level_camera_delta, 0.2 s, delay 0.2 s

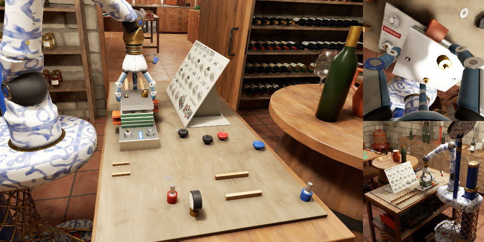R -155 339 881, 0 100 -1, 20 -1 -98, 113, tips 0 -59 149, 59 31 148, -60 32 148. Base. Camera 479, 2 45 89, 100 -4 0

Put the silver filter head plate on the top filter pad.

R500507500499500499485t500507500i445490491m554490493
